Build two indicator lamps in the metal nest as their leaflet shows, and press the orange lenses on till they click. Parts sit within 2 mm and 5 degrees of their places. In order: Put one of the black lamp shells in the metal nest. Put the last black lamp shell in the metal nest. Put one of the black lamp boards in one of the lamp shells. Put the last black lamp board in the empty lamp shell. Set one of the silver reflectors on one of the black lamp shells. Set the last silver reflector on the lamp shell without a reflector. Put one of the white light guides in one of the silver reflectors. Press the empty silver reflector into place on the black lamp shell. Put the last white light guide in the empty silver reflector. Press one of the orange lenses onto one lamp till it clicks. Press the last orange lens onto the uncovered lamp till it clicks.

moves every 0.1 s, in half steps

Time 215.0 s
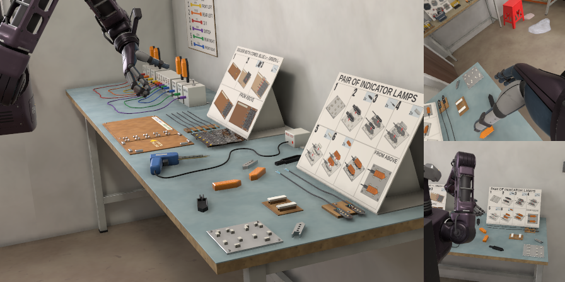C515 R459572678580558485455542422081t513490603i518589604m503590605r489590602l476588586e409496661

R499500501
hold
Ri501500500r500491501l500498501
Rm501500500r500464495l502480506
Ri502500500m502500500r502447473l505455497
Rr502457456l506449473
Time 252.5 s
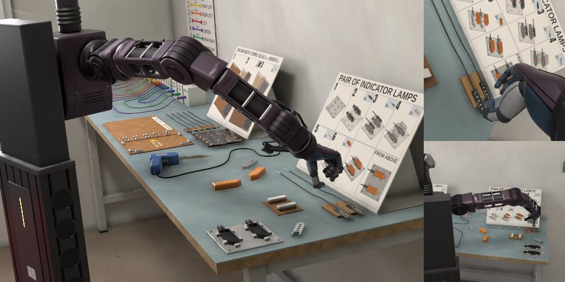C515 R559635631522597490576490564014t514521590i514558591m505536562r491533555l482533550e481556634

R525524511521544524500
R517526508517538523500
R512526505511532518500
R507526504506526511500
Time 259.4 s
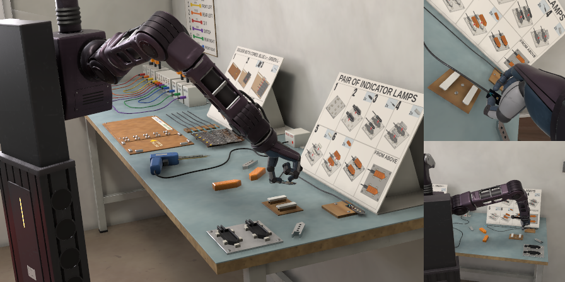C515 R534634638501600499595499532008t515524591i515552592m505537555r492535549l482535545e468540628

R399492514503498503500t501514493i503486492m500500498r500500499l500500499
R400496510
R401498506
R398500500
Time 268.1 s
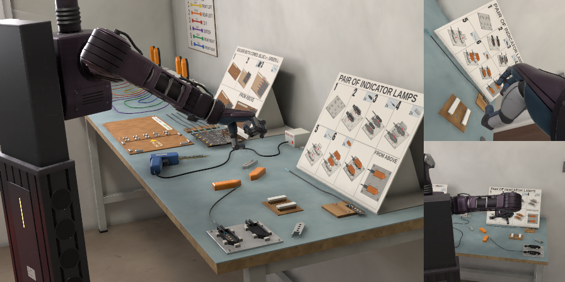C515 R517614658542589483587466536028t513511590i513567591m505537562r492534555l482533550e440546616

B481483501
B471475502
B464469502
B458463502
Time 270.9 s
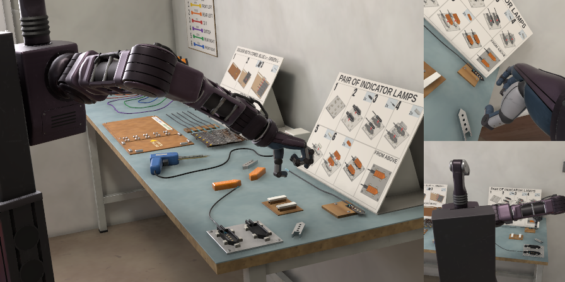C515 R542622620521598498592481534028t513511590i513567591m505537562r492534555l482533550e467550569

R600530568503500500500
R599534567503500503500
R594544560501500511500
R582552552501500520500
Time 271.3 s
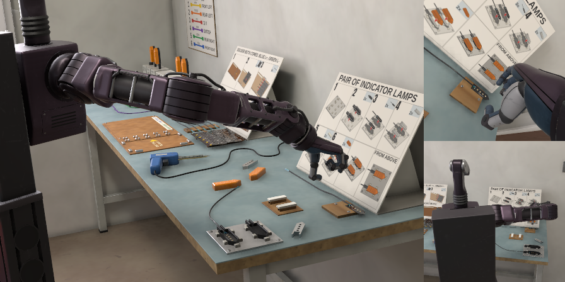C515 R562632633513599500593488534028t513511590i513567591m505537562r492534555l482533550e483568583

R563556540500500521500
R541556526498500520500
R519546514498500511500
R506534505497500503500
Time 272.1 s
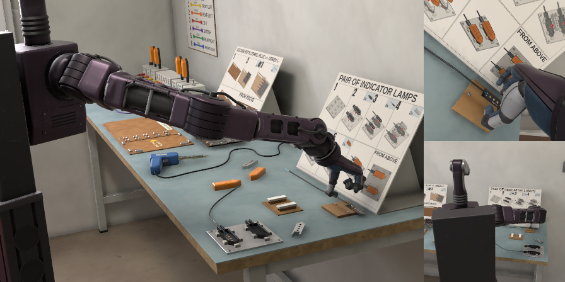C515 R570645639500600500594500534028t513511590i513567591m505537562r492534555l482533550e491581600

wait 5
R497498500
hold
R497498500
hold
hold
R497500500
R497506500
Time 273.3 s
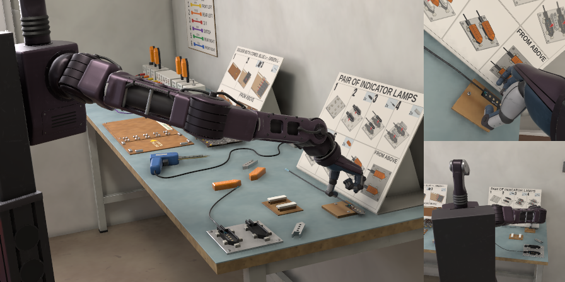C515 R570645638500600500594500534028t513511590i513567591m505537562r492534555l482533550e491581600

R499510501
R499510501
R499508499
R499508499
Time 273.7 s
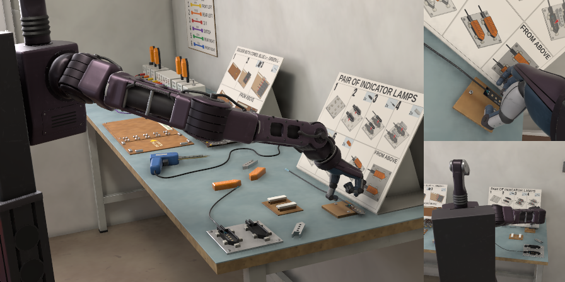C515 R570647638500600500594500534028t513511590i513567591m505537562r492534555l482533550e491582601

R499510501
R499510501
R497510500
R496508502
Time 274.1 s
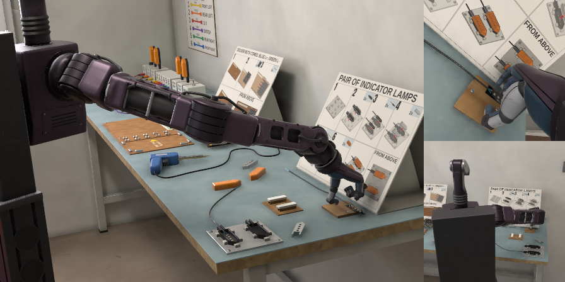C515 R570650638500600500594500534028t513511590i513567591m505537562r492534555l482533550e491583602

R496508502
R497508500
R499506501
R499504501
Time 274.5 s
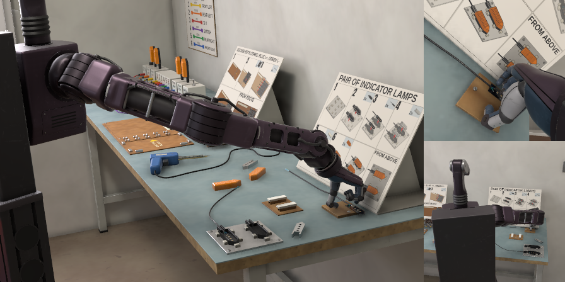C515 R570652638500600500594500534028t513511590i513567591m505537562r492534555l482533550e492584603

R497502500
R497502500
R497502500
R497502503
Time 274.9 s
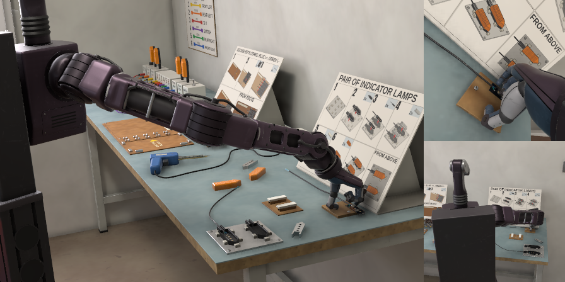C515 R570653638500600500594500534028t513511590i513567591m505537562r492534555l482533550e491585603

R497504503
hold
R497498500t501500500
hold
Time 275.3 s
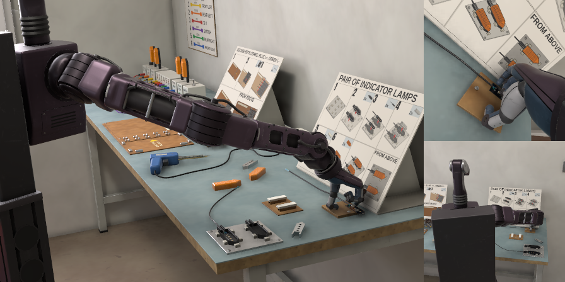C515 R570653638500600500594500534028t513511590i513567591m505537562r492534555l482533550e492585603

hold
hold
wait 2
Rt500505500i500495500
hold
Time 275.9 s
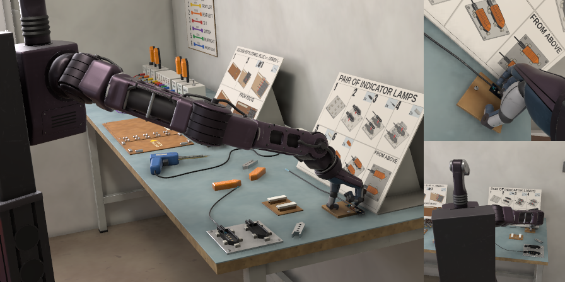C515 R570653638500600500594500534026t513513590i513567592m505537562r492534555l482533550e491585603

Ri500500501
Rt501502500i500501500
hold
Rt501501500
Rt500501500i501494499
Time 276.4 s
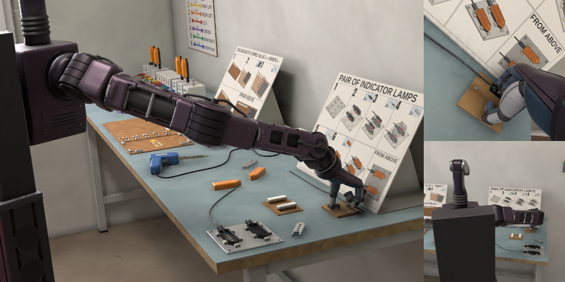C515 R570653638500600500594500534023t514517590i513567592m505537562r492534555l482533550e491585603

Rm500500498r500500498l500500499
Rm500500497l500500498
Rt500501500i501495499r500500498
Ri501495499
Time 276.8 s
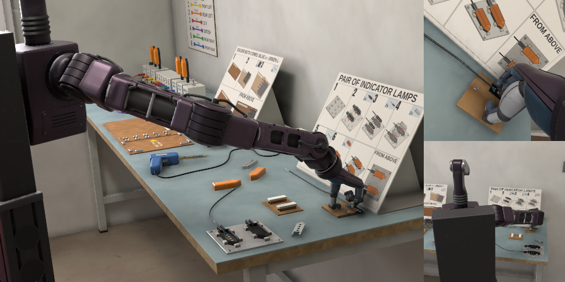C515 R570653638500600500594500534020t514518590i514563591m505537559r492534553l482533548e492585603

Rt500502499i500495499m500500499r500500499
Rt500504499i500496499m500500499l500501499
Rt500505499i500495499m500500499r500501498
Rt500499501i500500501m500500504r500500503l500500502
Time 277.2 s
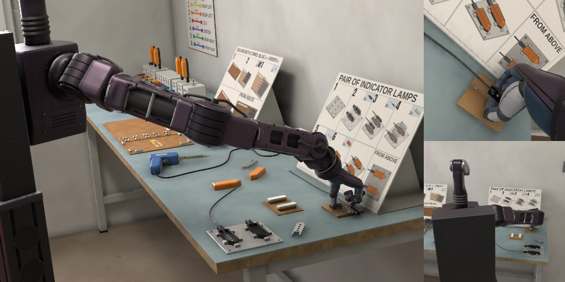C515 R570653638500600500594500534013t514522589i514557590m505537559r492534552l482534547e491585603

Rt501503499i501495499m500500502r500500502l500499502
Rt500499500i500499500m500500503r500499503l500499502
Rt501506498i501494498m500500499r500500499l501500500
Rt500498501i499503502m500500501r500500501l500500501
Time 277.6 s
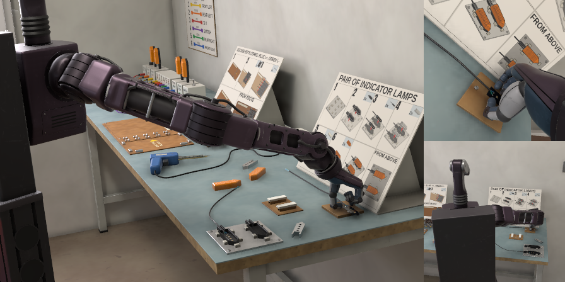C515 R570653638500600500594500534009t514524589i515554589m505537561r492534554l482533549e491585603

R499500501l500500501
R499502501l500500501
hold
R496504502
Ri500502501
hold
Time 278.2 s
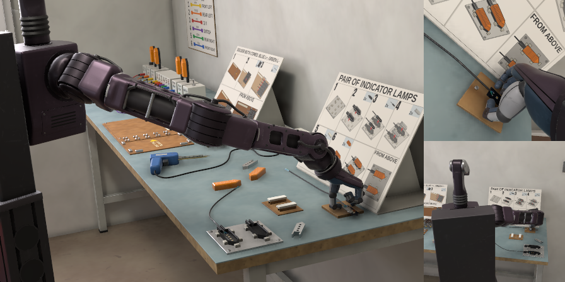C515 R570653638500600500594500534014t514521590i514557591m505537562r492534555l482533550e491585603

Ri500502501
hold
Rt500504500i500496501
R499500501
Rt500504500
Rt500503500i500496500
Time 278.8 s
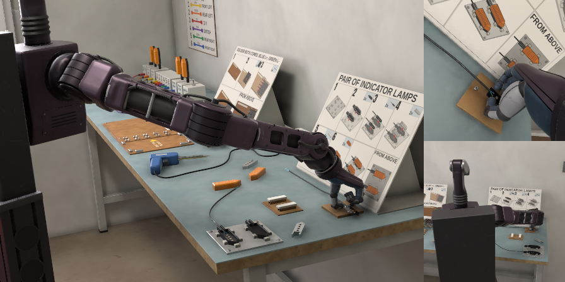C515 R570653638500600500594500534008t514525590i515554591m505537562r492534555l482533550e492585603

Ri500495500
Rt500499500i500499500
Rt501502498i501497498m500500499r500500499l500500499
R496500502m500500498r500500498l500500498
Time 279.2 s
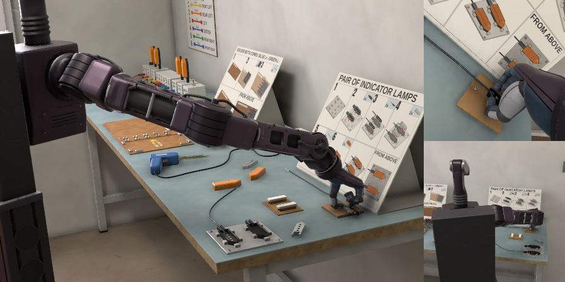C515 R570653638500600500594500534008t514524590i515553591m505537562r492534555l482533550e492585603

Rt501504499i501496499m500500497
Rt500504499i500495499r500500498l500500498
Rt500505499m500500498
Rt500506498i501494498r500501498l500501498
R497500500t500507497i501493497m500500498
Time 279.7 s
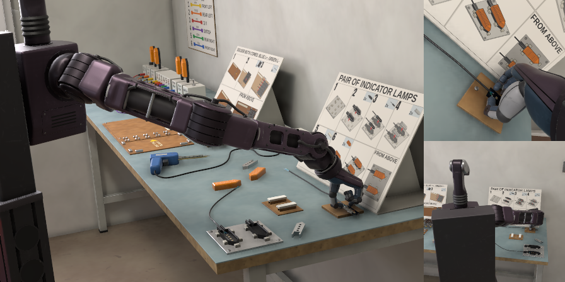C515 R570653638500600500594500534008t514524591i515553591m505537558r492534552l482533547e492585603

R497494500
R497486500t501509497i502492497r500500498
R493474502
R485462505t501510496i501491496m500500499l500500499
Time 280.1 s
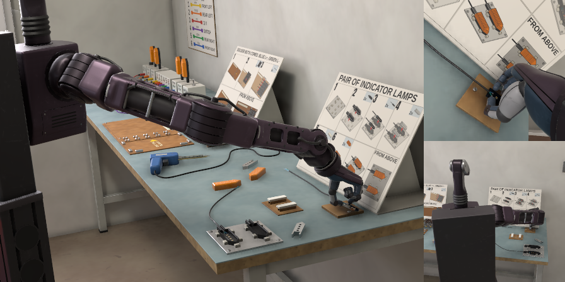C515 R570650638500600500594500534008t514525591i516552592m505537557r492535550l482534546e491584601

R472456507t501511495i501489495m500500498
R457452510t501512494i501489494r499501499l500501498
R437452513
R417456517t501513493i502487493m500501499r500501499
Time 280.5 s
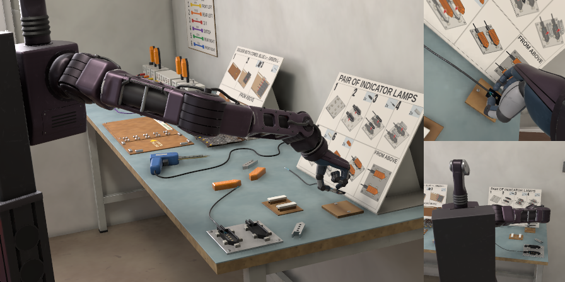C515 R561640640500600500594500534008t514525591i515553592m505537555r491535549l481535544e488576592

R406464518
R400474518t502514492i503486492m500501498r500500498
R399482517
R396488517
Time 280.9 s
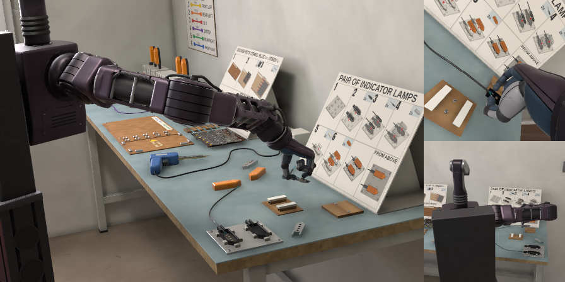C515 R540634644501600500594499534008t515525591i515552592m505538553r491536548l481535544e483568582

R396494512
R396498506
R395500497
R396502485
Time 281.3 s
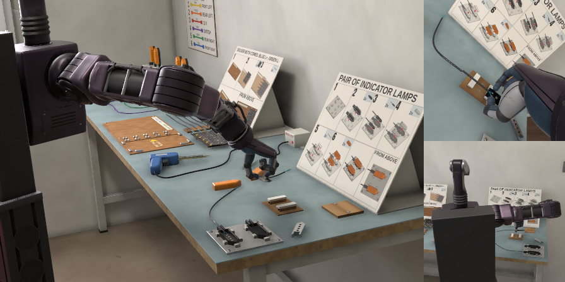C515 R521633645501600500594499534008t515525591i515552592m505538553r491535547l481535544e478561577

R410502465501500501500
R434502439506500503500
R466506421509498505500e443432462
R499510414512498508500e444442469
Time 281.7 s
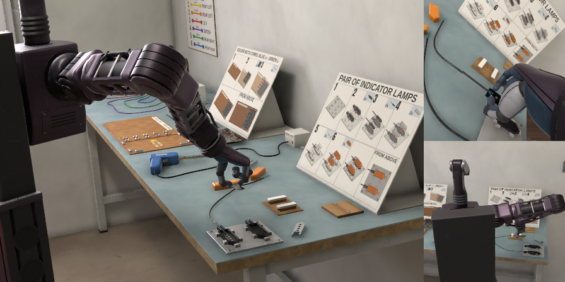C515 R504633633500600504594499534008t516525591i515552592m505538553r491535547l481535544e470549571

R524518419513500506500
R532524432512500505500
R530528449510500504500
R523534465507500504500t500514493r500501500l500500499
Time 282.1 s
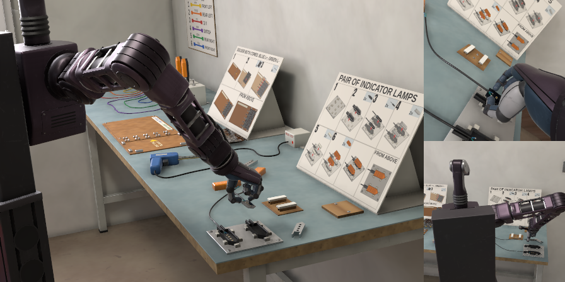C515 R510638618496599513594499534008t516525591i515552592m505538553r491535547l481535544e463546567

R516534479
R509530490501500501500
R504522498
hold
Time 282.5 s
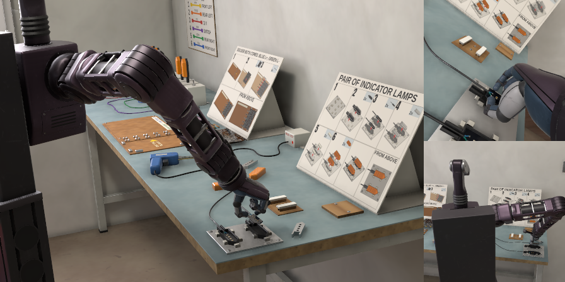C515 R512645615494599515594500535008t515525591i515552592m505538553r491536547l481535543e465551567

hold
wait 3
R501500501
hold
hold
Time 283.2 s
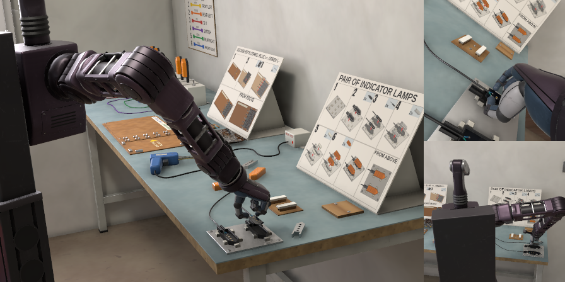C515 R513645615494599515594500534008t515525591i515553592m505538553r491536547l481535543e465551567

hold
R500504503511498502500
R502510504522496506500
R503510503525496509500
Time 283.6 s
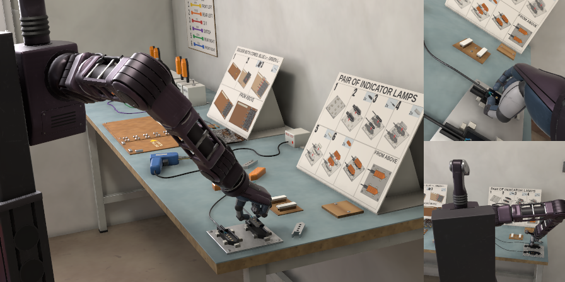C515 R513647615491596525593499536008t515525591i515553592m505538553r491536547l481535543e464554566

R503510503523496507500
R502506504514498505500
hold
hold
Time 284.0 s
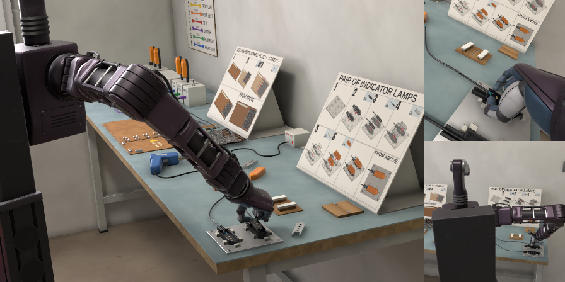C515 R513648616488593534593499537008t515525591i515553592m505538553r491536547l481535543e462559564

hold
R499500501503500500500
R499500501506498500500
R499502501
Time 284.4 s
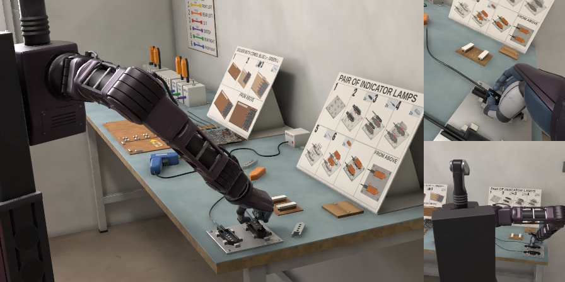C515 R513648616487592536593498538008t515525591i515553592m505538553r491536547l481535543e461560564

R500504503
R500506503497500500500
R500506500
R500504500496500499500
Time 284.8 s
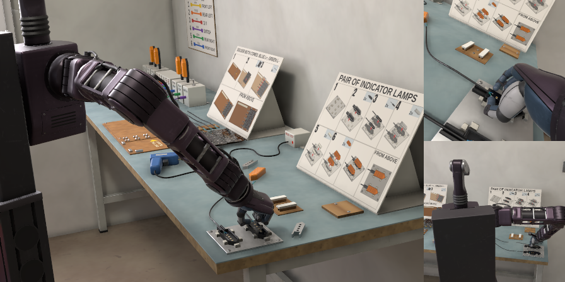C515 R513649616487593535593498538008t515525591i515553592m505538553r491536547l481535543e461561564

R500502500
R500502500496500499500
R500502500496500499500
hold
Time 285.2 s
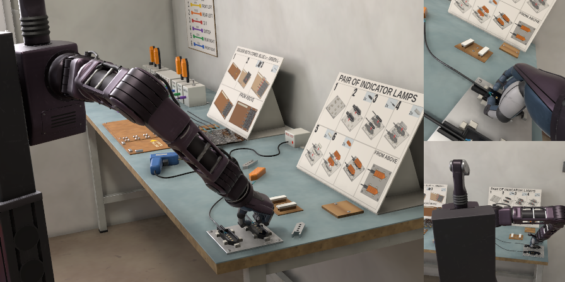C515 R513650615488594532592499538008t515525591i515553592m505538553r491536547l481535543e462561564

R499502501499500499500
hold
hold
Rt500511495i502489494
Rt500504498i501496498
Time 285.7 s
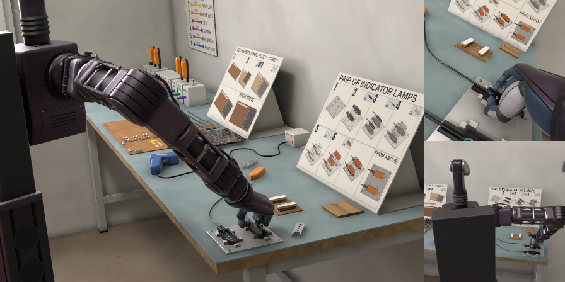C515 R513650615489594532592498538008t515525591i515553592m505538553r491536547l481535543e462561564

Rt500499500i500501500
Rt500496500i500503500
Rt499494500i499506500
R500498503t499495500i499506500m500499504r500498502l501498502
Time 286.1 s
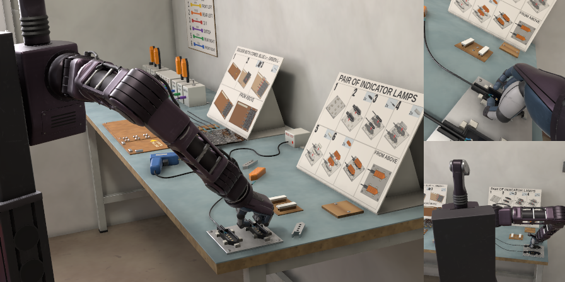C515 R513651615489594532592498538013t515522591i515555592m505538553r491536547l481535543e462561564

Rt499498500m500500505r500499502l501498505
Rm500500505r500498505
Rm500500505r500500504l500500502
Ri500499500m500499504r500500502l500500501
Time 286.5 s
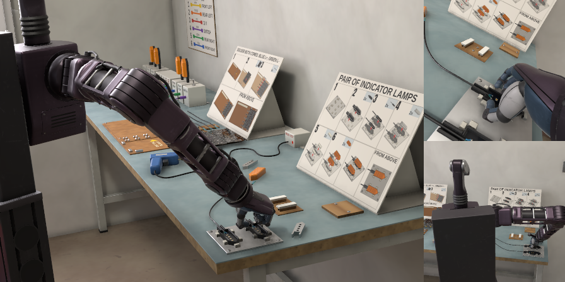C515 R513650615489594532592498538016t514520591i514559592m505537559r492534552l482533547e462561564

Rm500499503r500500502l500500501
hold
Rm500500501r500500502l501500501
R499496501t500499500i500502500r500500502l501500501
R499484501l500500502
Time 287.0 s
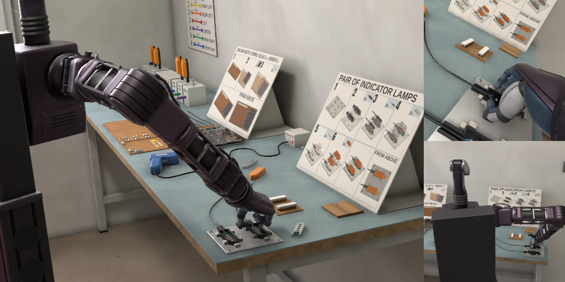C515 R513650615489594532592498538015t514520591i514558592m505537562r492534554l482533549e462561564

R499472501
R499462501
R500458503
R500464503
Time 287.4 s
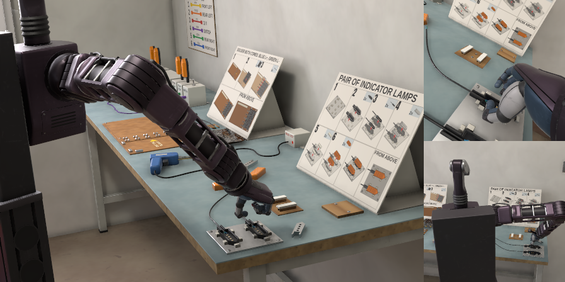C515 R513643615489594532592498538017t514519591i514560592m505537562r492534555l482533550e461553564

R500474503
R501484501
hold
hold
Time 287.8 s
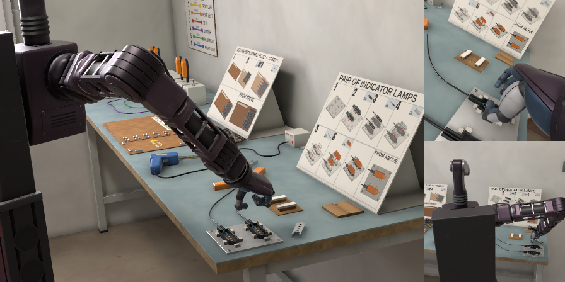C515 R513639615489594532592498538017t514519591i514560592m505537562r492534555l482533550e461550565

hold
Rt500499501i500501501m500500501
Rt501495507i500507508m499501510
Rt500485513i501518513m499510528
Rt501476511i502522510m499535539
Rt499478505i506519503m501547530
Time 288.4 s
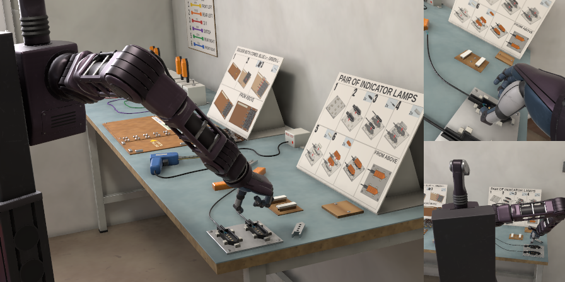C515 R513639615489594532592498538046t514504603i515579605m504547592r492534555l482533550e461550565

Ri502510499m501537514
Rt498493499i503505499m501523502
Ri502502500
hold
